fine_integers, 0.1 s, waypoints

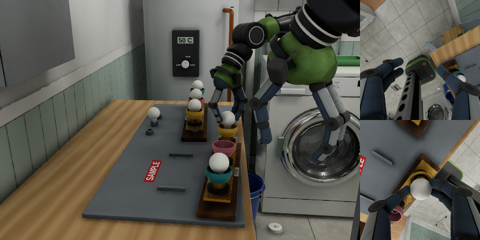R 367 -30 134, 0 0 -100, -77 -64 0, 36, tips 0 -26 145, 12 26 146, -12 27 146. L 276 485 271, 0 0 -100, 81 -59 0, 67, tips 0 43 145, 12 -42 147, -12 -41 147. Base. Camera 373 971 470, 12 -94 -33, -99 -13 -1
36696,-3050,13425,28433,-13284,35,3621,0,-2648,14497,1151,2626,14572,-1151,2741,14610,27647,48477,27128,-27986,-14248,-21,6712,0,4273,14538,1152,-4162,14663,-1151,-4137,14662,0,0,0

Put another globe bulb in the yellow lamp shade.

36662,-3021,13239,28475,-13117,44,2235,0,-2745,14496,1151,2529,14573,-1151,2645,14609,27685,48470,27034,-28009,-14142,84,6759,0,4297,14539,1152,-4196,14665,-1151,-4171,14664,-12,-13,4
